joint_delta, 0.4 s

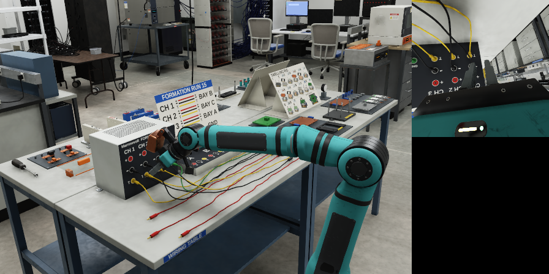R joints -4 -17 113 8 37 -12, 644 63 160, 73 14 -67, -20 98 -1, 20. Camera -305 1071 795, 54 -77 -35, -83 -56 -5

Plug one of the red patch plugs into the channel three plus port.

R584449550824673006500
